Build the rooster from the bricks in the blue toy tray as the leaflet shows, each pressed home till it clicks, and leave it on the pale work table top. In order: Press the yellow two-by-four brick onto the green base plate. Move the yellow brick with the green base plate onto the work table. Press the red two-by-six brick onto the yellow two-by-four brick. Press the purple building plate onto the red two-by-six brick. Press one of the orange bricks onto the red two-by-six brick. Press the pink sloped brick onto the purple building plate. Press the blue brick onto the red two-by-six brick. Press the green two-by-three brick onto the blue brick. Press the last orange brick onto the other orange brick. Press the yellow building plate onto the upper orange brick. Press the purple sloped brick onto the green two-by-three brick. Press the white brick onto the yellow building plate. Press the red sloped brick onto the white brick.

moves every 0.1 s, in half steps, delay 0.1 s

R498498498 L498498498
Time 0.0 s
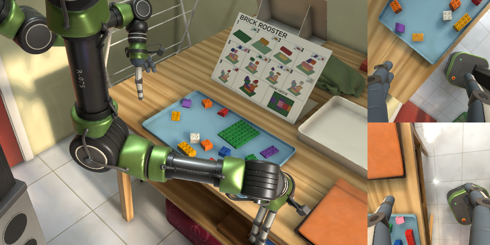C541 R563700392515599500431510428126t500425646i512574647m488574647e458640397 L472686518517599502484505401126t500575645i512426647m488426647e402619476

L488498500502496500500
L470498502508490498500
L442500508514482499500
L416502511520474498500
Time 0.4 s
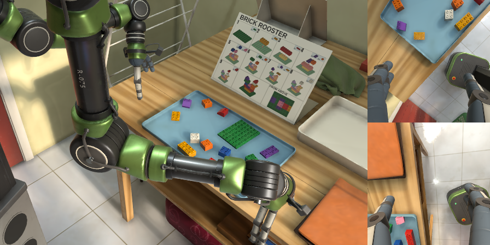C541 R563700392515599500431510428126t500425646i512574647m488574647e458640397 L469686518517598506488508401126t500575645i512426647m488426647e398622473

L397500515526466497500
L383500518527462494500
L375500519529460492500
L372502522531462490500
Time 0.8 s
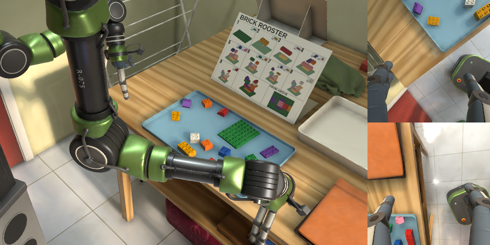C541 R563700392515599500431510428126t500425646i512574647m488574647e458640397 L451686522517596524509522403126t500575645i512426647m488426647e382633462

L366502523530462488500
L362502524530464488500
L360502523528464486500
L358502523528466486500
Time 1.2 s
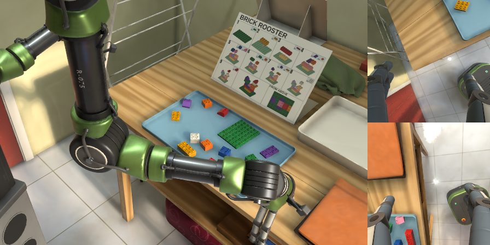C541 R563700392515599500431510428126t500425646i512574647m488574647e458640397 L429687526516589543531536412126t500575645i512426647m488426647e366639447

L358502525525470485500
L356502525525474485500
L358502525522476487500
L360502524520478488500
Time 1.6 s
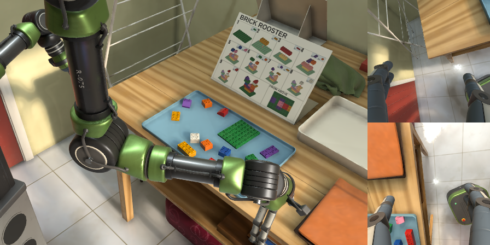C541 R563700392515599500431510428126t500425646i512574647m488574647e458640397 L406687531516581557548544424126t500575645i512426647m488426647e357640433

L370502522516482491500
L384502522513486491500
L407502517509492494500
L433500512505494497500
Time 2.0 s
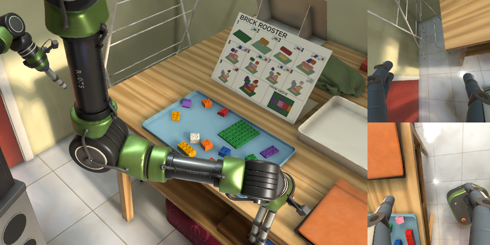C541 R563700392515599500431510428126t500425646i512574647m488574647e458640397 L386687535516575564556547432126t500575645i512426647m488426647e357640426

L456500507
hold
hold
hold
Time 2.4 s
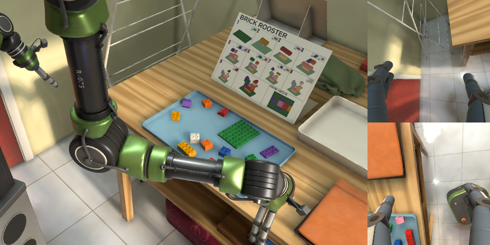C541 R563700392515599500431510428126t500425646i512574647m488574647e458640397 L381687536515574565557547433126t500575645i512426647m488426647e357639426

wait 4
L498498498
hold
hold
hold
B503501500
B511504500
B522508500
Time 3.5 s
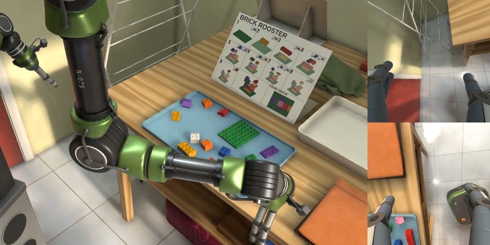C541 R563700392515599500431511428126t500425646i512574647m488574647e458640399 L381687537515574565557547433126t500575645i512426647m488426647e357639427

B533512500
B542516500
B550519500
B555520500
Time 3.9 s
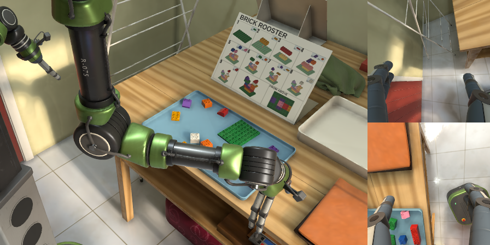C541 R563700408515599501431511428126t500425646i512574647m488574647e458640417 L381687552515574565557548433126t500575645i512426647m488426647e358640446

B558521500
B559522500
B558522500
B554520500
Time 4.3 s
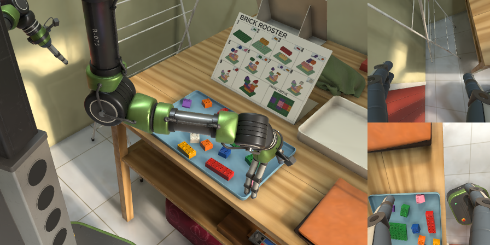C541 R563700435515599500431510428126t500425646i512574647m488574647e459640443 L381687580515574565557547433126t500575645i512426647m488426647e358639472

B548517500
B541515500
B532512500
B522508500
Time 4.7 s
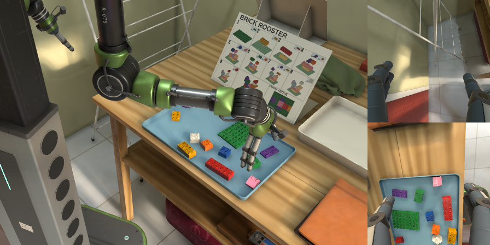C541 R564700457515599500431510428126t500425646i512574647m488574647e459640463 L381687601515575565557547433126t500575645i512426647m488426647e358639491

B511504500
hold
hold
hold
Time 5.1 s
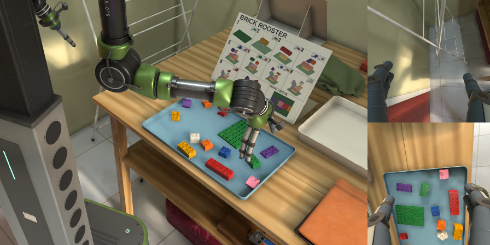C541 R563700461515599500431510428126t500425646i512574647m488574647e459640466 L381687605515574565557547433126t500575645i512426647m488426647e358639494

hold
hold
hold
hold
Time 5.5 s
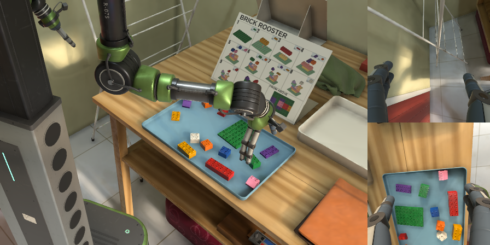C541 R564700460515599500431510428126t500425646i512574647m488574647e459640465 L381687605515574565557547433126t500575645i512426647m488426647e358640494

hold
hold
R492502500499492494500t500501500i500499500m500499500
R484506503497484486500t500510500i500490500m500490500
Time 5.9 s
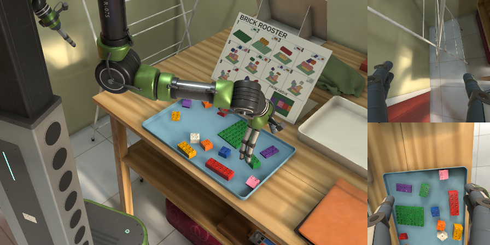C541 R564700460515599500432510428126t500425646i512574647m488574647e459640466 L381687605515574565557547433126t500575645i512426647m488426647e358639494

R466512513494470479500t500512500i500488500m500488500
R449518519490460471500t500511500i500489500m500489500
R422530528486446470500t500510499i500490499m500490499
R401538536482436471500t500511500i500489500m500489500
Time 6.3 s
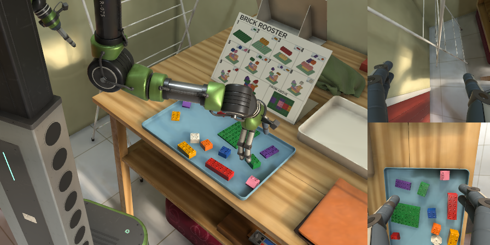C541 R558702463526596500447514417106t500437646i512561647m488561647e449639468 L381687605515574565557547433126t500575645i512426647m488426647e358639494

R388546541479428476500t500511500i500489500m500489500
R383548544478424482500i500495501m500495501
R384548544478422492500t500502500i500498500m500498500
R387546546478422500500t500506500i500495500m500495500
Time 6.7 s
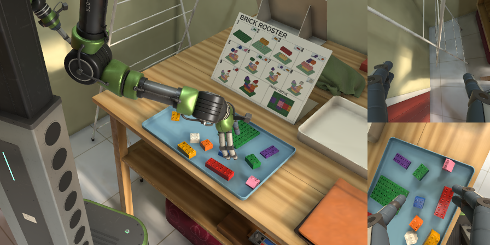C541 R540709470539592502485508401085t500449646i512551647m488551647e435636472 L381687605515574565557547433126t500575645i512426647m488426647e358639494

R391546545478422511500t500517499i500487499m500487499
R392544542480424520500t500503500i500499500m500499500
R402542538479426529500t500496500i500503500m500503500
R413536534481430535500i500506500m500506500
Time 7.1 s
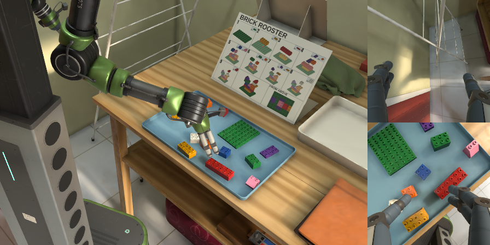C541 R522717477532595506529496404070t500458646i512544647m488544647e430634470 L381687605515574565557547433126t500575645i512426647m488426647e358639494

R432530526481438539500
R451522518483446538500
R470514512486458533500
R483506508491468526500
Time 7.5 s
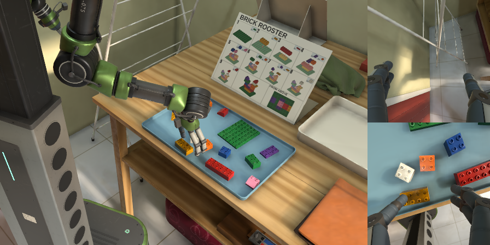C541 R510722482510599503561496421081t500451646i512549647m488549647e436636464 L381687605515574565557547433126t500575645i512426647m488426647e358639494

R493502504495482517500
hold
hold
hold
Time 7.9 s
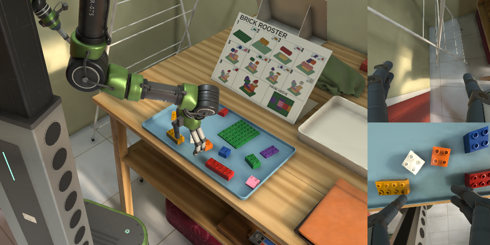C541 R509723483500600500570500428081t500450646i512549647m488549647e440637463 L381687605515574565557547433126t500575645i512426647m488426647e358639494

hold
R491498514500498500500
R480494531
R465490556500496500500
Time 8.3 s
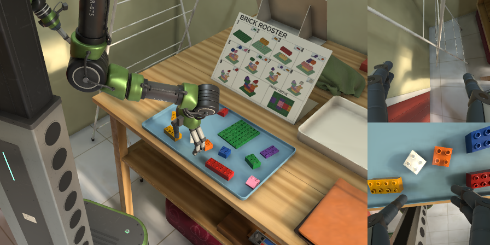C541 R508722485500600500570500429081t500450646i512549647m488549647e439637462 L381687605515574565557547433126t500575645i512426647m488426647e358639494

R452488575500496500500
R446490585500494500500
R449494582
R460504563502496502500
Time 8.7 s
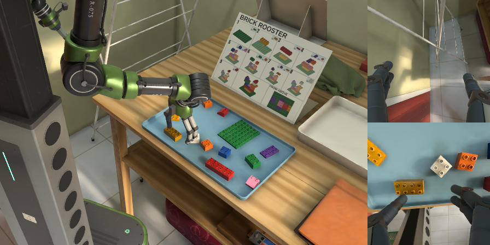C541 R500721497500600499572499431081t500450646i512549647m488549647e437636455 L381687605515574565557547433126t500575645i512426647m488426647e358639494

R475512540
R488512521
R495508507
hold
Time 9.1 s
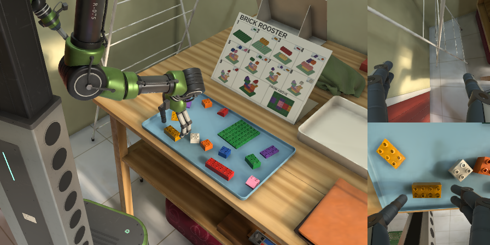C541 R497723503500600500573500431081t500450646i512549647m488549647e439636453 L381687605515574565557547433126t500575645i512426647m488426647e358639494

hold
hold
R498506500
R496514501500500498500
R496520501
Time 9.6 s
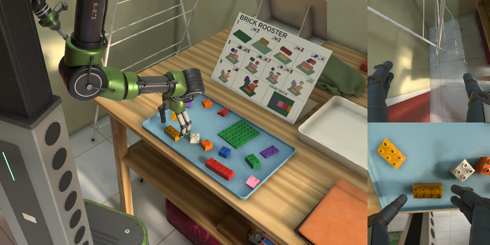C541 R496724503500600500573500431081t500450646i512549647m488549647e439636453 L381687605515574565557547433126t500575645i512426647m488426647e358639494

R496524501
R498526500
R500524500
R500518498
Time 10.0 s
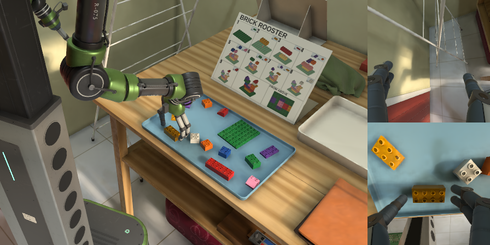C541 R496728503500600500573500431081t500450646i512549647m488549647e440637453 L381687605515574565557547433126t500575645i512426647m488426647e358639494

hold
hold
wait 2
Rt500504500i500495500m500495500
hold
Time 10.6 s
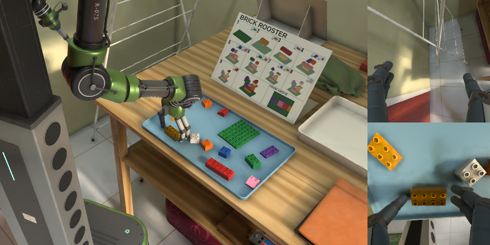C541 R496729503500600500573500431080t500451646i512548647m488548647e440637453 L381687605515574565557547433126t500575645i512426647m488426647e358639494

Rt500504500
Rt500504500i500495500m500495500
Rt500504500i500495500m500495500
Rt500504500i500495500m500495500
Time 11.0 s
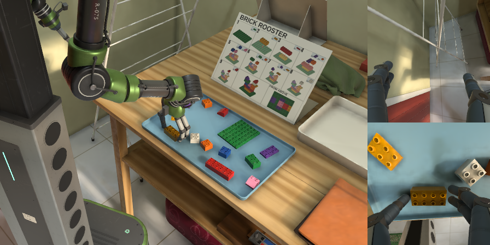C541 R496729503500600500573500431069t500456646i512542647m488542647e440637453 L381687605515574565557547433126t500575645i512426647m488426647e358639494

Rt500505500i500495500m500495500
Rt500505500i500495500m500495500
Rt500505500i500495500m500495500
Rt500499500i500500499m500495500
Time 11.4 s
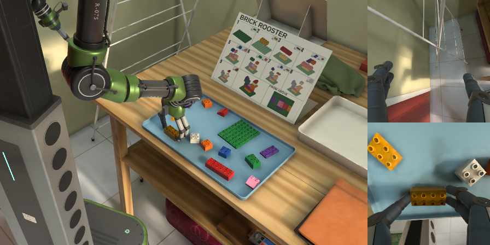C541 R496729503500600500573500431061t500460646i512539647m488537647e440637453 L381687605515574565557547433126t500575645i512426647m488426647e358639494

Rt500505499i500496499m500496499
Rt500517497i500487498m500488498
Rt500529492i500479496m500481495
Rt500531491i500477495m500478495
Rt500531491i500475495m500476494
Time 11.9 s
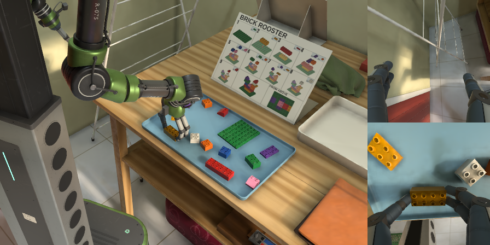C541 R496729503500600500573500431058t500462645i512538646m488536646e440637453 L381687605515574565557547433126t500575645i512426647m488426647e358639494

Rm500475494
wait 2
R500494498
R500488500
R503474504
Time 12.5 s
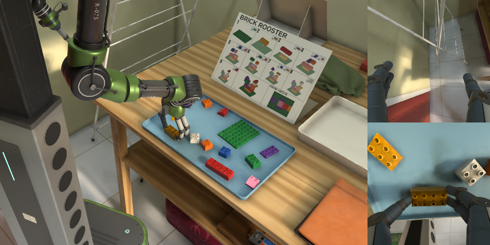C541 R496728503500600500573500431057t500463645i512538646m488536646e440637453 L381687605515574565557547433126t500575645i512426647m488426647e358639494

R506462507502502500500
R515458511505508497500
R526464515511516492500
R545472519520530486500
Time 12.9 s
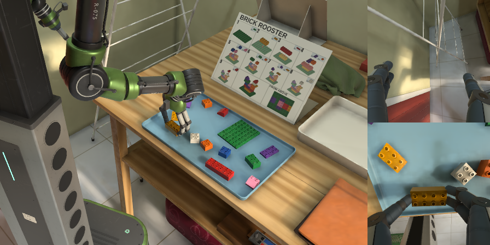C541 R498722505502600502570500429057t500463645i512538646m488536646e439636452 L381687605515574565557547433126t500575645i512426647m488426647e358639494

R561478520525542481500
R580482520531554479500
R591486518532564479500
R599490515531572483500
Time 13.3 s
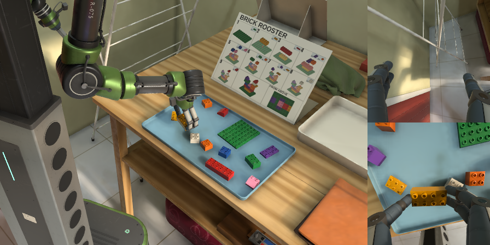C541 R510719509515598515548506413057t500463645i512538646m488536646e436636454 L381687605515574565557547433126t500575645i512426647m488426647e358639494

R600494510529578490500
R602498508524582499500
R601500506520582506500
R603502504515582515500
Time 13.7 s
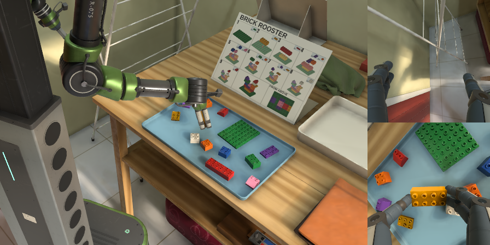C541 R527719511525595520506519402057t500463645i512538646m488536646e439637457 L381687605515574565557547433126t500575645i512426647m488426647e358639494

R602504500510580520500
R603506495504578528500
R603506493497574533500
R594508489491568537500
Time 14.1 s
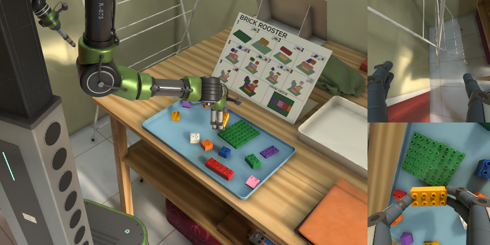C541 R544720511518598512460519410057t500463645i512538646m488536646e451639461 L381687605515574565557547433126t500575645i512426647m488426647e358639494

R581510488489560537500
R560514486488550533500
R542514485489538527500
R523520485491524518500
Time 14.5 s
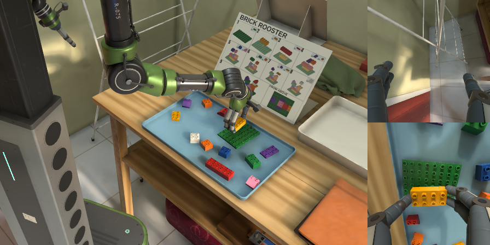C541 R556722509501600503433503426057t500463645i512538646m488536646e466640466 L382687605515574565557547433126t500575645i512426647m488426647e358639494

R512522487
R504518491
hold
hold
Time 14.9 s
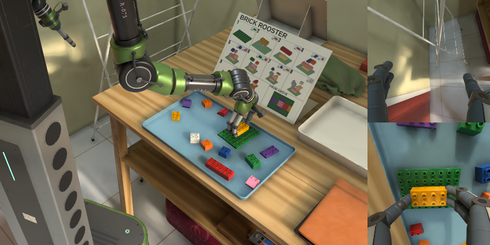C541 R557726507497600501429499430057t500463645i512538646m488536646e470640468 L381687605515574565557547433126t500575645i512426647m488426647e358639494

hold
R498502498498500498500
R498506498495500497500
hold
R498504498
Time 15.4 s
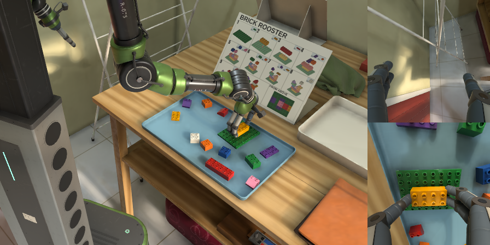C541 R557726507498600500429498430057t500463645i512538646m488536646e470640468 L381687605515574565557547433126t500575645i512426647m488426647e358639494

R498506498500500498500
R498506498
R498506498
hold
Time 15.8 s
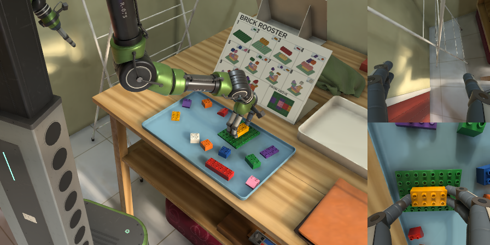C541 R557727507499600499429499430057t500463645i512538646m488536646e470640468 L381687605515574565557547433126t500575645i512426647m488426647e358639494

hold
R498502498
R498496498
hold
R498498498500500498500
